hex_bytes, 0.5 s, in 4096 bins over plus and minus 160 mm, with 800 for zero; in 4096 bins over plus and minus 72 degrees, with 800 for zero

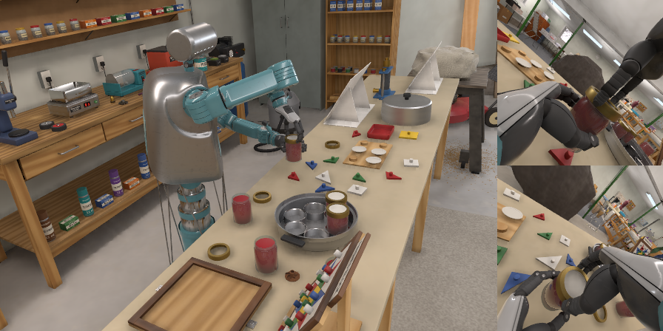R 135 643 1560, 0 100 0, 53 0 -85, 66, tips 16 8 124, 24 88 126, 6 88 125. L 137 703 1565, 6 9 -99, -100 -1 -6, 63, tips 15 -7 125, 24 -85 125, 6 -85 125. Base. Camera 818, -4 44 90, 100 8 0

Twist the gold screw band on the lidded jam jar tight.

7FE8037FC7FE8008077848008008008008008008008008008017FF8048078017FF51B7E49CB84C8116FA81B8066FA839800800800
